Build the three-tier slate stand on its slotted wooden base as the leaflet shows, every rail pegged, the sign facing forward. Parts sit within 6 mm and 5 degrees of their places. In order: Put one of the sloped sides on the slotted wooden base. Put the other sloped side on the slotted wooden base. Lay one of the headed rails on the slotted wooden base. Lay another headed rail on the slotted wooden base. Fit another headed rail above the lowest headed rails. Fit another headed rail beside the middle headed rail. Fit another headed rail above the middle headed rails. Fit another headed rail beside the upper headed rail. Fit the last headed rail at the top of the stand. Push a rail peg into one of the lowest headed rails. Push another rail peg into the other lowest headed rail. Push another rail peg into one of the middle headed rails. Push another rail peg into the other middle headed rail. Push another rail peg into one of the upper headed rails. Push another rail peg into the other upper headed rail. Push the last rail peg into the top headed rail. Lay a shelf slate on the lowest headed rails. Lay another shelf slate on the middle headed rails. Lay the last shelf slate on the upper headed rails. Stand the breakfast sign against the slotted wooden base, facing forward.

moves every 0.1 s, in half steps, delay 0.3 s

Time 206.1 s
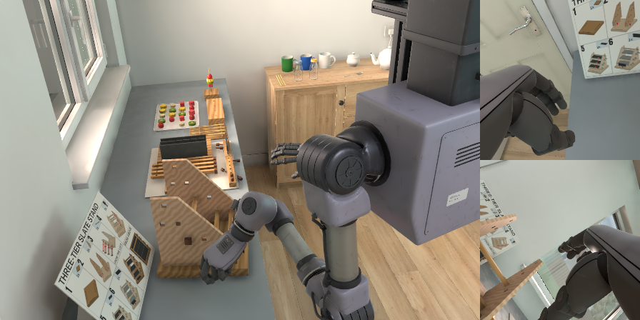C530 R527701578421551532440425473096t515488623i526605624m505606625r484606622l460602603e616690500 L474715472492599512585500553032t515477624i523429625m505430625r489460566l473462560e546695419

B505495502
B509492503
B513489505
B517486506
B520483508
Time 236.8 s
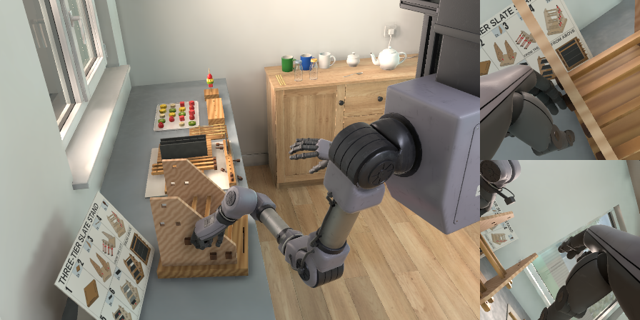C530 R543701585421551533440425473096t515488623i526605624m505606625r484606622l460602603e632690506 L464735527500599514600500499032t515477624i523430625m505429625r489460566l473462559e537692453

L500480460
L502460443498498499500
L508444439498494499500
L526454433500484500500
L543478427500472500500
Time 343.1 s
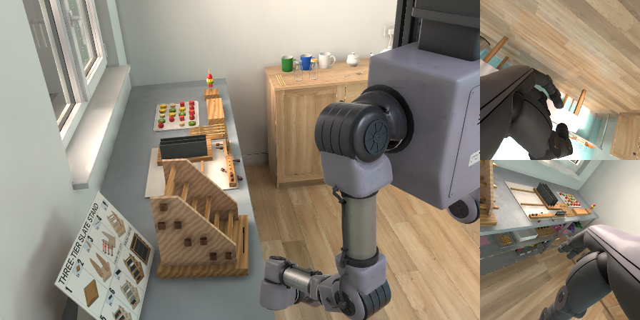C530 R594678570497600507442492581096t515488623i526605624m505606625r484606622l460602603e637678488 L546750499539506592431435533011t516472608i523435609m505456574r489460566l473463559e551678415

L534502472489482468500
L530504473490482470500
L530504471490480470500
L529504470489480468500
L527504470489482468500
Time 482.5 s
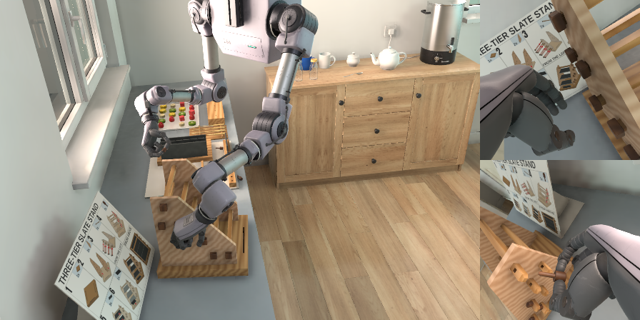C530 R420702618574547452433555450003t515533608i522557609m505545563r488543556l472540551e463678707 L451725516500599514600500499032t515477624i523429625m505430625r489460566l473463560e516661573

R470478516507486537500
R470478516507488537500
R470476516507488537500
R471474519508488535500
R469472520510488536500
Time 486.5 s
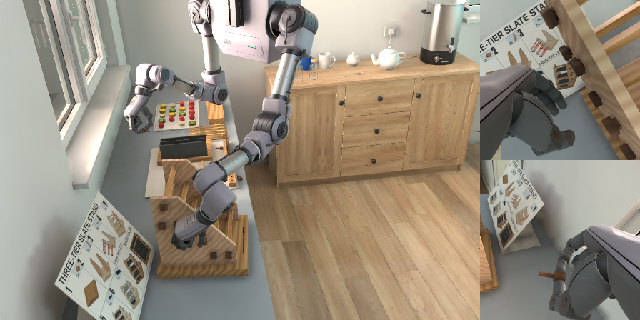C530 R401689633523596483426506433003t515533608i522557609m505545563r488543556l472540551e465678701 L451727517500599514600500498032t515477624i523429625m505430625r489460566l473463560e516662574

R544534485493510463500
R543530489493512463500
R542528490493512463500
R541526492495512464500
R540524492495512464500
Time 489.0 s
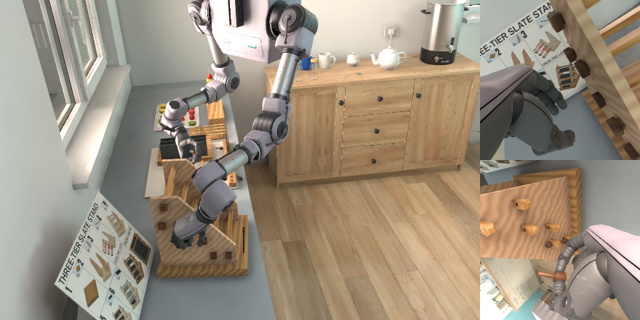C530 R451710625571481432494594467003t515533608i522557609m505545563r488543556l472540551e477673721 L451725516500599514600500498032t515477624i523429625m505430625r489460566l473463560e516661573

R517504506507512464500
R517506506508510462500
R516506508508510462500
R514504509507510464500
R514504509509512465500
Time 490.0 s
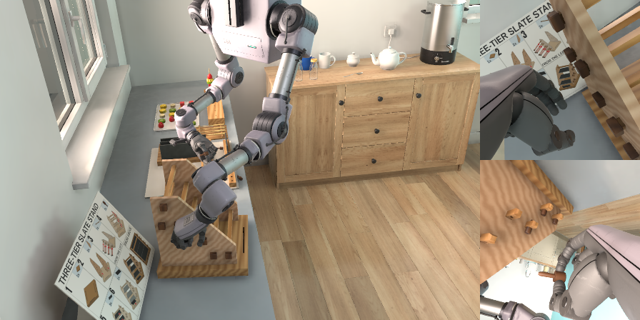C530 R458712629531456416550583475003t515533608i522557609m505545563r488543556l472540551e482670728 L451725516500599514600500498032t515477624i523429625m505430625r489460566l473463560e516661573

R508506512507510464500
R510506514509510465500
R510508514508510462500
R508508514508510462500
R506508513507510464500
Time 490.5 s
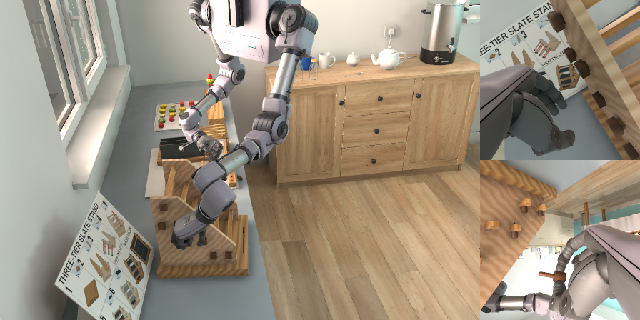C530 R460713632507456411573563475003t515533608i522557609m505545563r488543556l472540551e484668731 L451725516500599514600500498032t515477624i523429625m505430625r489460566l473463560e516661573

R506508513507508464500
R506508513507508464500
R507508515508510462500
R506508517506510462500
R504508517506510462500
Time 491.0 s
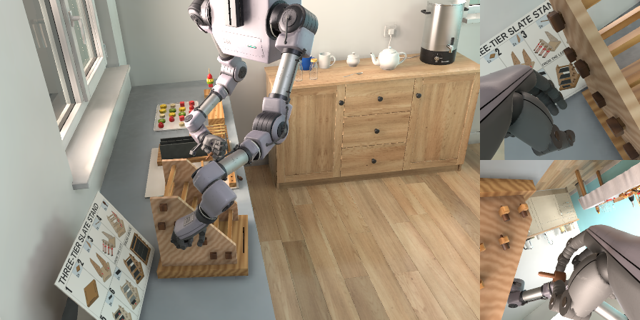C530 R461715635486464408588538472003t515533608i522557609m505545563r488543556l472540551e485666734 L451725516500599514600500498032t515477624i523429625m505430625r489460566l473463560e516661573

R502510516507510464500
R506510517507510464500
R505510519505510464500
R504510519504510463500
R503510520504510461500
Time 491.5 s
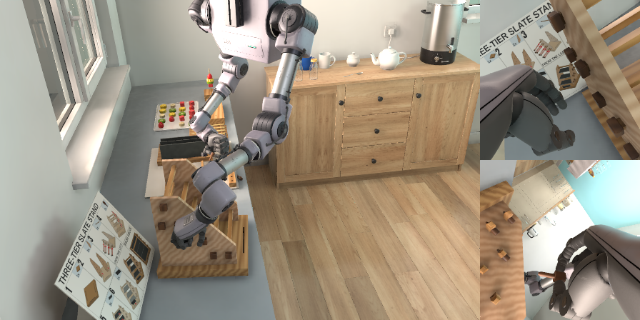C530 R462719639467479408593508464003t515533608i522557609m505545563r488543556l472540551e487664737 L451725516500599514600500498032t515477624i523429625m505430625r489460566l473463560e516661573

R503512520505510464500
R504510519504510467500
R502508516504508472500
R501504509503504482500
hold
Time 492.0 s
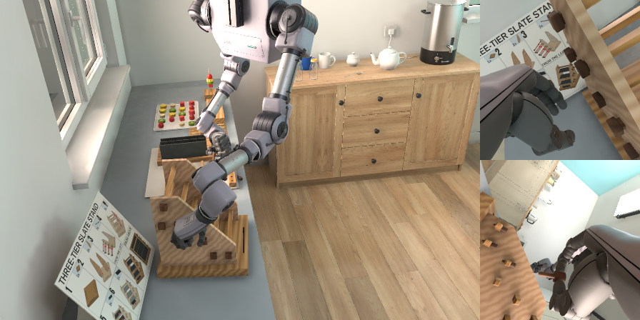C530 R462722644455495411588481457003t515533608i522557609m505545563r488543556l472540551e489662739 L451725516500599514600500498032t515477624i523429625m505430625r489460566l473463560e516661573

hold
R500500500
B500499501
B501497508
B504494521
B508490536
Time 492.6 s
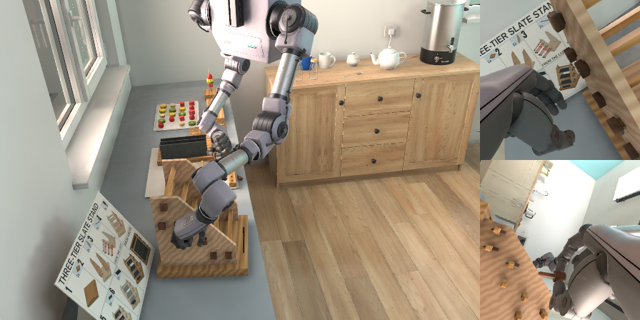C530 R462723646452503412583470453003t515533608i522557609m505545563r488543556l472540551e490661741 L451725516500599514600500498032t515477624i523429625m505430625r489460566l473463560e516661573

B511487549
B514484560
B516481569
B517479574
B517480574
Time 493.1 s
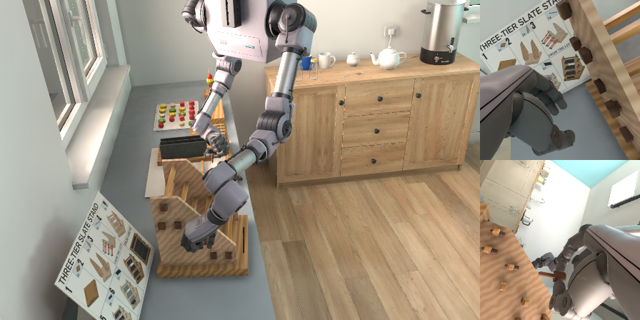C530 R459723643460503408587470461003t515533608i522557609m505545563r488543556l472540551e478661739 L461725512499599513600500508032t515477624i523429625m505430625r489460566l473463560e520661575

B516480572
B515482565
B513485557
B511487548
B507491533
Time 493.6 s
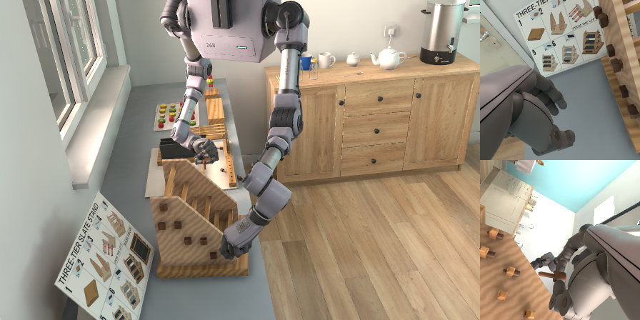C530 R453723630486503401594470486003t515533608i522557609m505545563r488543556l472540551e445661728 L489725504495599513594500534032t515477624i523429625m505430625r489460566l473463560e529661581

B503495517
hold
hold
hold
hold
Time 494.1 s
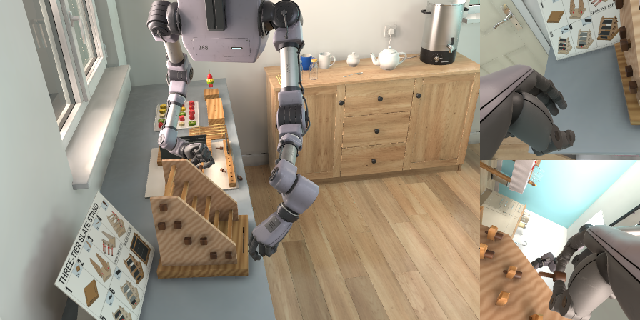C530 R451723623501503400595470500003t515533608i522557609m505545563r488543556l472540551e429661718 L506725504494599512588500548032t515477624i523429625m505430625r489460566l473463560e534661585

hold
R495500479 L489500524493502506500
R489500455 L476500551487504512500
R485500434 L463504580482508519500
R482500423 L454502594478510524500
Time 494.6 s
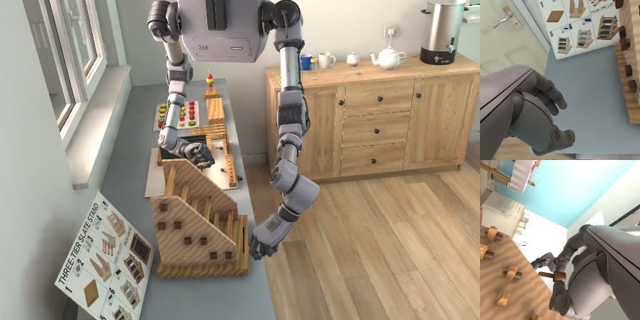C530 R451723623501503400595470500003t515533608i522557609m505545563r488543556l472540551e429661718 L506725504494599512588500547032t515477624i523429625m505430625r489460566l473463560e534661585

R485498428 L450502603477510527500
R488498448 L449504607474510529500
R494500476 L449504607474510529500
L449504605474510529500
R500500500 L450504603476510529500
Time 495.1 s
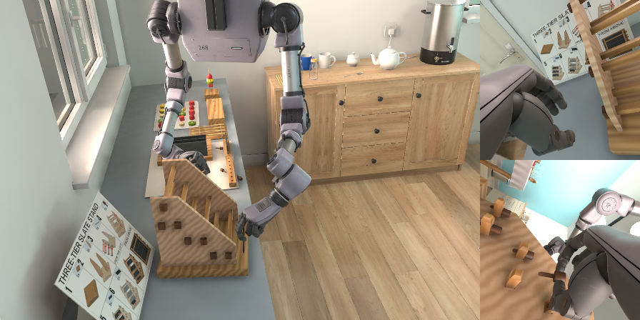C530 R448723606501503400595470500003t515533608i522557609m505545563r488543556l472540551e428667709 L495725523478597496589522540032t515477624i523429625m505430625r489460566l473463560e538674611

L450504603477510527500
L450504603475510527500
L452504597475510525500
L461504579481508523500
L473502554487506517500
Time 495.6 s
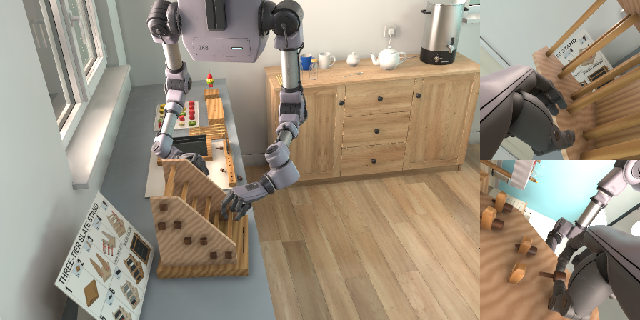C530 R447723603501503400595470500003t515533608i522557609m505545563r488543556l472540551e427668707 L481726549454586478583551523032t515477624i523429625m505430625r489460566l473463560e539678640

L485500528492504510500
hold
hold
hold
R501506487
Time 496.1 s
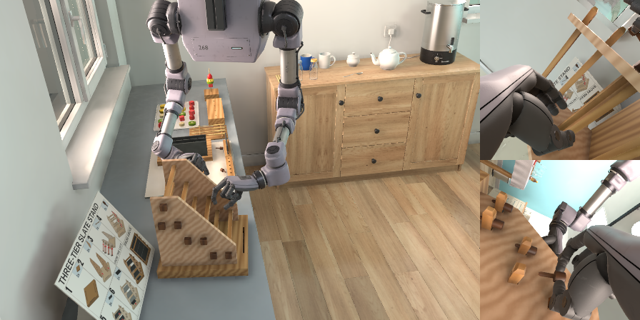C530 R447723603501503400595470500003t515533608i522557609m505545563r488543556l472540551e427668707 L471726567439572468574567509032t515477624i523429625m505430625r489460566l473463560e538677654

R503510475501500503500
R503512471
R502512479
R501508487
hold
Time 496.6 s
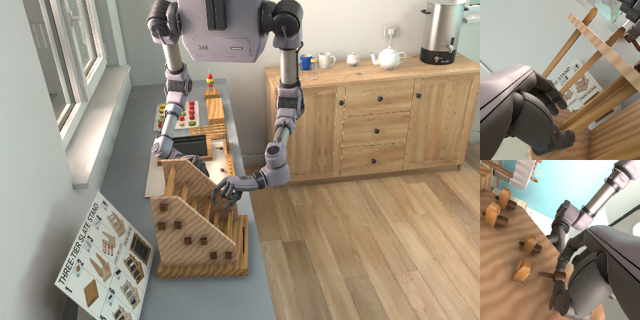C530 R447724600501504400596471500003t515533608i522557609m505545563r488543556l472540551e428669705 L472726567439572468574567509032t515477624i523429625m505430625r489460566l473463560e538677654

hold
hold
R499504502
R499508502501500503500
R498508499
R499506497
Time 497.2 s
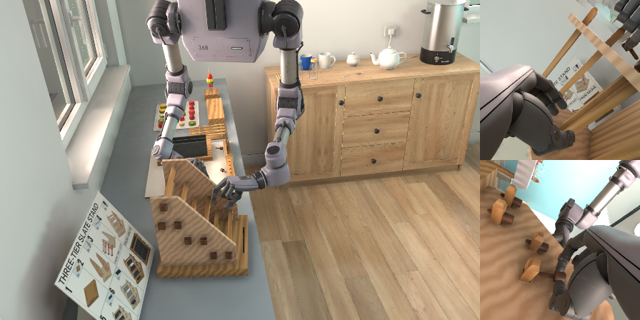C530 R447726598501504400596471500003t515533608i522557609m505545563r488543556l472540551e428670702 L472726567439572468574567509032t515477624i523429625m505430625r489460566l473463560e539677654

hold
hold
hold
R499510497
R500520494
R501524492
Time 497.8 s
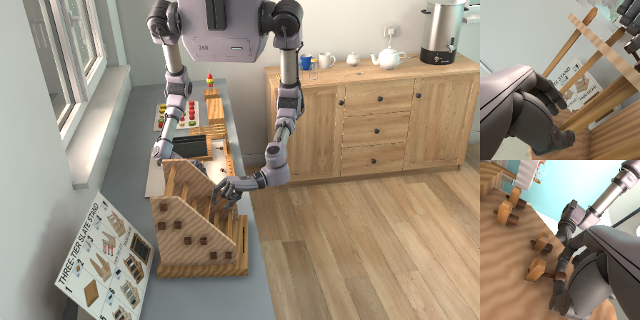C530 R447727598501504400596472500003t515533608i522557609m505545563r488543556l472540551e428671701 L472726567439572468574567509032t515477624i523429625m505430625r489460566l473463560e539677654

R500522494
R499516497
hold
hold
hold
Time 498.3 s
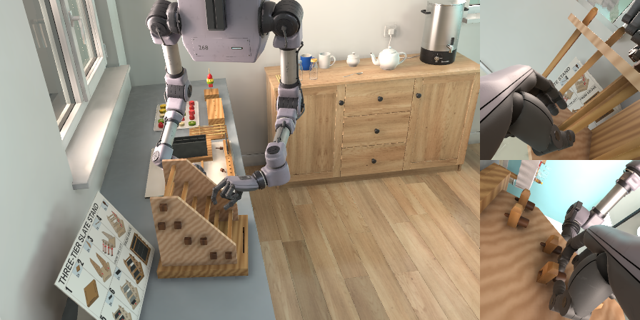C530 R447732596501504400596472500003t515533608i522557609m505545563r488543556l472540551e428673697 L472726567439572468574567509032t515477624i523429625m505430625r489460566l473463560e539677654

hold
hold
Rt501503499i500497499
Rt500501500i500499500
Rt500499500i500501500
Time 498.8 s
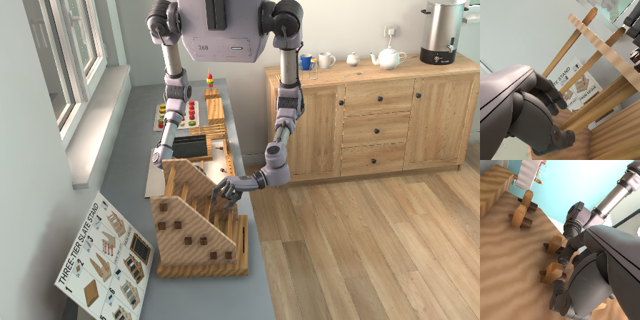C530 R447732596501504400596472500003t515533608i522557609m505545563r488543556l472540551e428673696 L472726567439572468574567509032t515477624i523429625m505430625r489460566l473463560e539677654

Rt500499500
Rt500499500i500501500
Rt500498500i500501500
Rt500496500i500504500
hold
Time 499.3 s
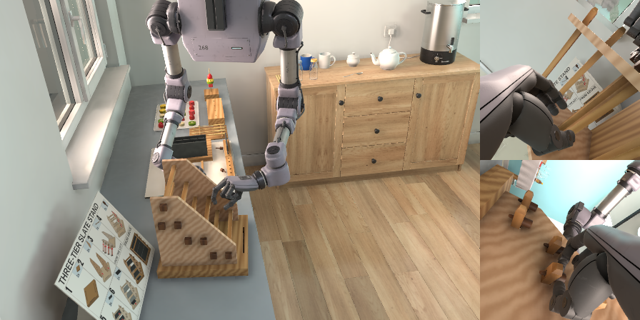C530 R447732596501504400596472500005t515532608i522558610m505545563r488543556l472540551e428673696 L472726567439572468574567509032t515477624i523429625m505430625r489460566l473463560e539677654

Rt500499500i500504500m500499504r500498504l500498503
Rm500500506r500499505l500499504
Rt501501500m500500506r500499505l500499504
Rm500500506r500499506l500499505
Rm500499505
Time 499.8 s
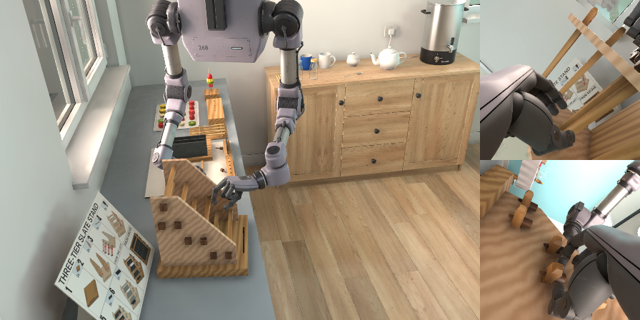C530 R447732596501504400596472500010t515528608i522562610m505544564r488542557l472540551e428673696 L472726567439572468574567509032t515477624i523429625m505430625r489460566l473463560e539677654

Rm500499504r500499504l500499504
R500500506
R499500519m500500501
R499500532
R500498539
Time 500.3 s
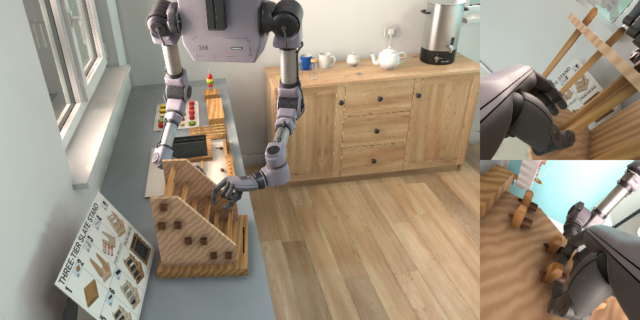C530 R447732596501504400596472500010t516529608i522564610m505543573r489540565l473538558e428673696 L472726567439572468574567509032t515477624i523429625m505430625r489460566l473463560e539677654

R502498539
R502498535
R499500525
R499500513
hold
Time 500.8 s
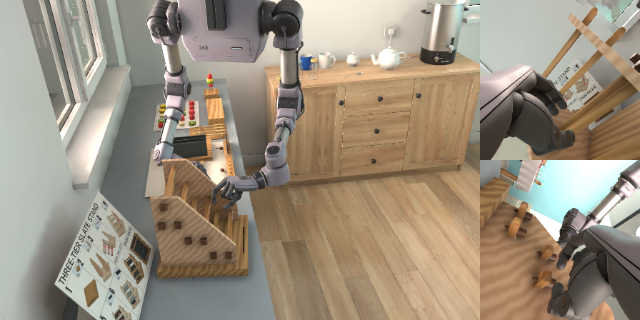C530 R447732604501504400596472500009t516529608i522564610m505543574r489540566l473538559e427670702 L472726567439572468574567509032t515477624i523429625m505430625r489460566l473463560e539677654

R500500500
hold
Li500499500
Lt500507502i501491502m500508495
Lt500516502i502481502m500519481
Lt500527500i503471500m500525462
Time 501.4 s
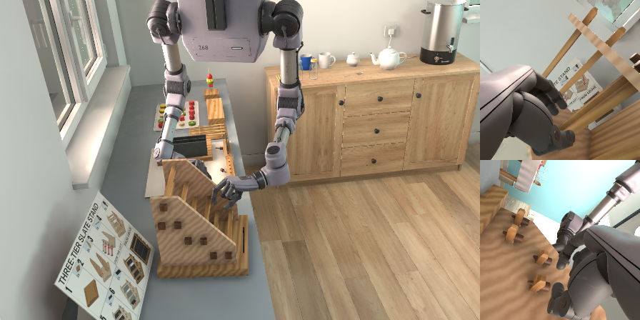C530 R447732607501504400596472500009t516529608i522564610m505543574r489540566l473538559e427669704 L472726567439572468574567509032t515477624i523429625m505430625r489460566l473463560e539677654

Lt500527497m500517457
Lt500520497
Lt500510498i500494498m500502489
Lt500504499m500500496
hold
